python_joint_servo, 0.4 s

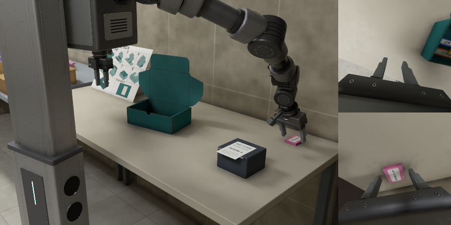R joints 57 48 -99 51 -27 -8 113, 593 -563 810, 40 -13 -91, 30 95 0, 74. L joints 79 39 -108 118 -71 -19 -13, 404 258 944, 0 0 -100, 0 -100 0, 40. Torso joints 890. Base. Camera -715 -850 1353, 79 52 -34, 55 -83 0
right.servo_j([0.990, 0.831, -1.727, 0.895, -0.472, -0.132, 1.971])
right.gripper.move(0.074)
left.servo_j([1.377, 0.685, -1.887, 2.060, -1.245, -0.340, -0.225])
left.gripper.move(0.040)
torso.move(0.890)
base.move(0.000, 0.000, 0.000)

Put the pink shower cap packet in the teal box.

right.servo_j([0.966, 0.772, -1.725, 0.777, -0.450, -0.082, 1.950])
left.servo_j([1.376, 0.685, -1.886, 2.059, -1.245, -0.339, -0.226])
base.move(0.000, 0.000, -0.001)
